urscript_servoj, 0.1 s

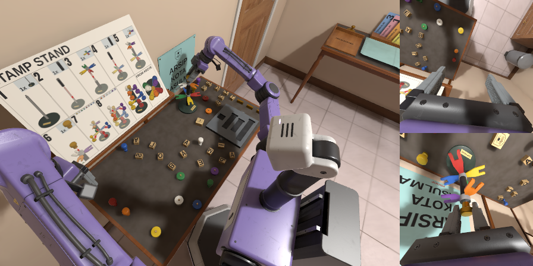R joints 103 76 99 74 -42 -104 0, 562 -504 987, 44 29 -85, -55 83 0, 28. L joints 156 21 39 57 26 -147 78, 492 251 1197, 0 0 -100, 0 100 0, 94. Torso joints 596. Base. Camera 209 272 1673, 18 -55 -81, -91 -41 8
servoj([1.8056, 1.3345, 1.7350, 1.2952, -0.7370, -1.8153, -0.0071]) # right
rq_move(178) # right
servoj([2.7254, 0.3695, 0.6888, 0.9931, 0.4528, -2.5701, 1.3691]) # left
rq_move(0) # left
set_torso([0.596])
set_base([0.000, 0.000, 0.0000])

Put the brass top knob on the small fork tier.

servoj([1.8070, 1.3328, 1.7355, 1.2939, -0.7383, -1.8173, -0.0058]) # right
rq_move(134) # right
